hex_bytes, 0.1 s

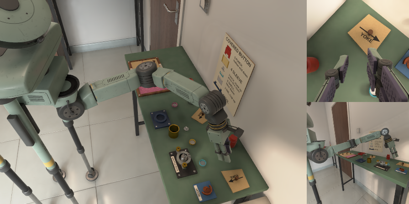R 287 801 474, 35 90 -25, -57 -1 -82, 32. Base. Camera 1740, 0 73 68, 100 -1 0

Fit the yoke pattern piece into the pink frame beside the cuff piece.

8BC85587E7DC7FC853BC8800800800
